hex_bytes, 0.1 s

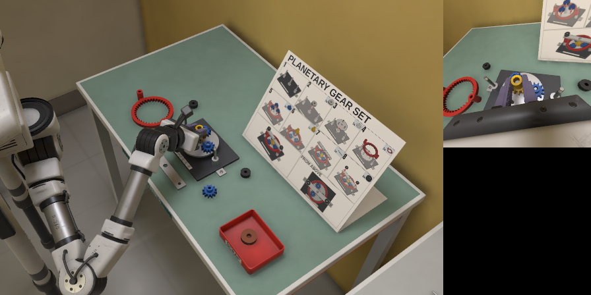R -63 980 915, 47 54 70, 83 0 -55, 21. Base. Camera 1932, 0 76 65, 100 0 0

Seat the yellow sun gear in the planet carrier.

7E6800810800800800FFF800800800
